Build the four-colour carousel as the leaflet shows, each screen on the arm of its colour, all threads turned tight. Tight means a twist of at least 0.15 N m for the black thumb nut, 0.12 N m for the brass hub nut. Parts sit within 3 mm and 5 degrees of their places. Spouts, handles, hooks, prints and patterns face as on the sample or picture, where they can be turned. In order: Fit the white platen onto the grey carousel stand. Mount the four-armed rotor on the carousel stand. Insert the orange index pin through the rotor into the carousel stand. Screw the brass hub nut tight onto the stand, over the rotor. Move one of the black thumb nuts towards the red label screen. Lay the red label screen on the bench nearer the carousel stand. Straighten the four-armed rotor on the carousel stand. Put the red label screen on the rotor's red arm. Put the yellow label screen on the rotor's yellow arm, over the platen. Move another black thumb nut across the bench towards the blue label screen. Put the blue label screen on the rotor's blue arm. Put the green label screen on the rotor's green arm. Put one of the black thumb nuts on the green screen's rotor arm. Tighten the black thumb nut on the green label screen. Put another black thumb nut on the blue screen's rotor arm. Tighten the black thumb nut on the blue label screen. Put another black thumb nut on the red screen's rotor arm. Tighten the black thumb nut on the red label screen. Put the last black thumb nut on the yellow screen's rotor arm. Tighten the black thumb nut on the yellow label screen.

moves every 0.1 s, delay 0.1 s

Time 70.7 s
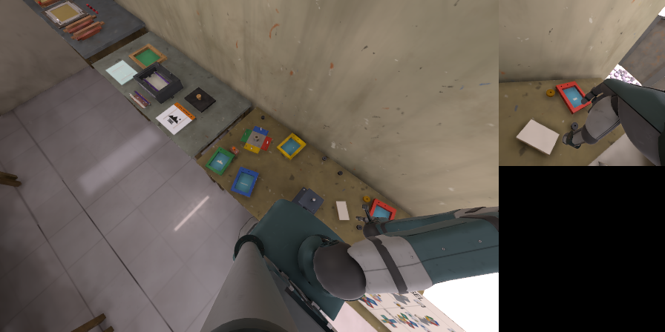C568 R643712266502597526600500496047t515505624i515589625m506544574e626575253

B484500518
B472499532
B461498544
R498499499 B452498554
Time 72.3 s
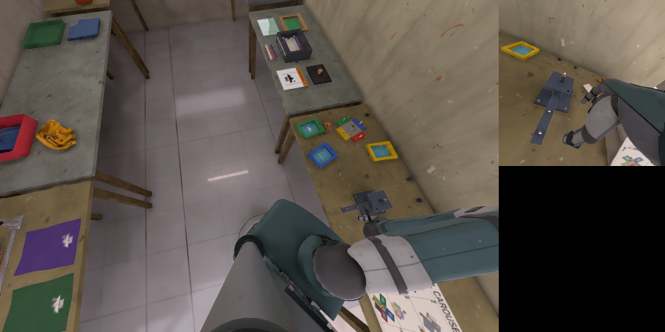C568 R643712266502596526600499496047t515505624i515589625m506544574e626575254

R501501500 B499499507
R502501501 B510499512
B522500526
B533501541
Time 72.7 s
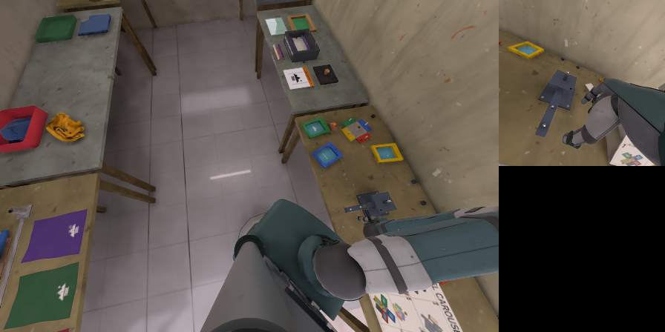C568 R643712266502596526600499496047t515505624i515589625m506544574e626575254

R500500502 B542501552
B550502559
B557503568
R500500501 B563504574
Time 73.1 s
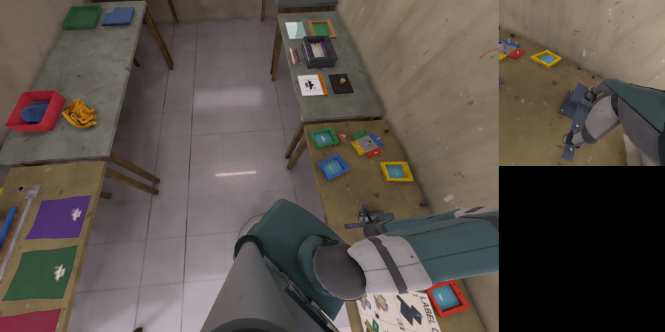C568 R643712266502596526600500496047t515505624i515589625m506544574e627575259

B566505576
B568505577
B567505575
B563505571
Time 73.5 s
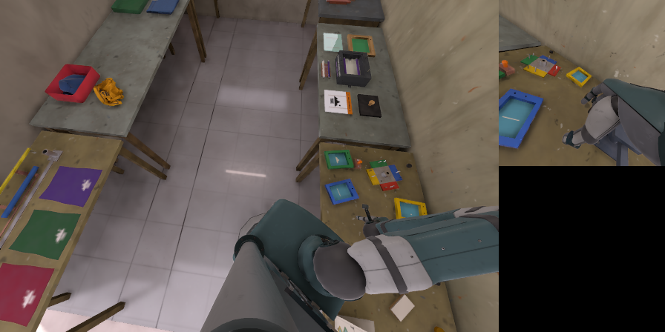C568 R643712266501596526600500496047t515505624i515589625m506544574e625575254

B558505567
B552504557
B544503546
B534502535
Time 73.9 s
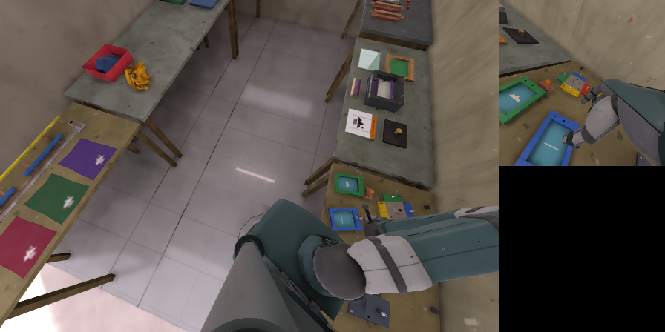C568 R643712266501597526600500496047t515505624i515589625m506544574e625575253

B523502524
R499499498 B512501512
R499499498
hold
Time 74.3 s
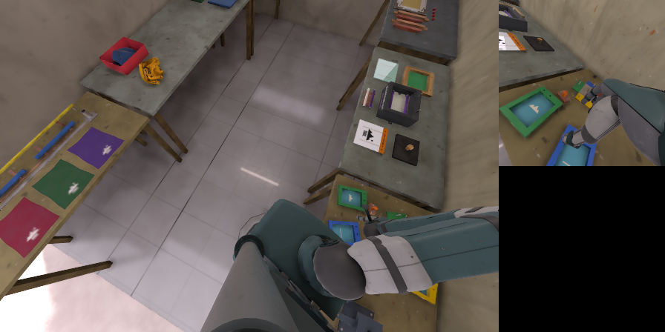C568 R643712266501597526600500496047t515505624i515589625m506544574e625575253

hold
hold
B500500500
B500500498
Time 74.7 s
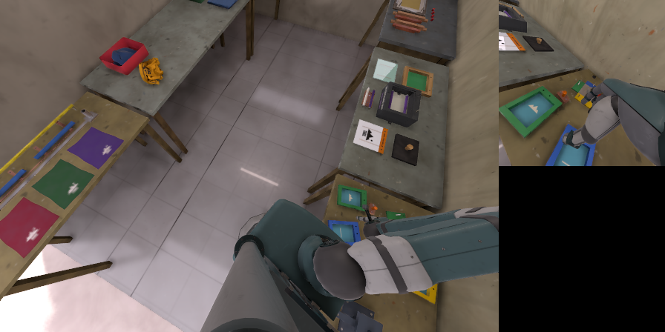C568 R643712266502597526600500496047t515505624i515589625m506544574e626575253

B502500492
B504500484
B505500475
R501500500 B506500467
